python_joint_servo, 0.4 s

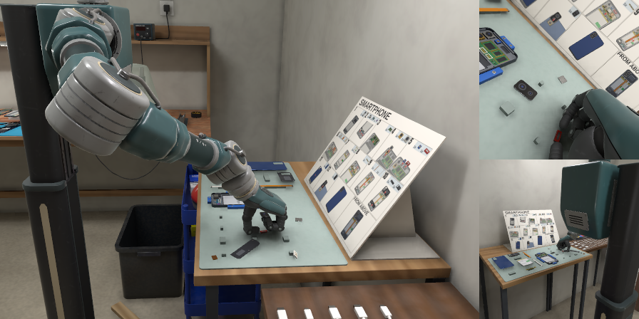R joints 63 71 -103 119 24 -37 67, 438 -211 851, -1 5 -100, 96 27 0, 10, tips 17 29 106, 18 65 107, 6 43 74, -10 40 66, -21 39 59. Torso joints 766. Base. Camera 308 -979 1306, 9 94 -33, 100 -8 2
arm.servo_j([1.097, 1.244, -1.790, 2.076, 0.416, -0.640, 1.164])
arm.gripper.move(0.010)
arm.move_thumb(0.017, 0.029, 0.106)
arm.move_index(0.018, 0.065, 0.107)
arm.move_middle(0.006, 0.043, 0.074)
arm.move_ring(-0.010, 0.040, 0.066)
arm.move_little(-0.021, 0.039, 0.059)
torso.move(0.766)
base.move(0.000, 0.000, 0.000)

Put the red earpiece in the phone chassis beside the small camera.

arm.servo_j([1.095, 1.244, -1.790, 2.075, 0.414, -0.639, 1.165])
arm.gripper.move(0.003)
arm.move_thumb(0.017, 0.034, 0.106)
arm.move_index(0.018, 0.060, 0.107)
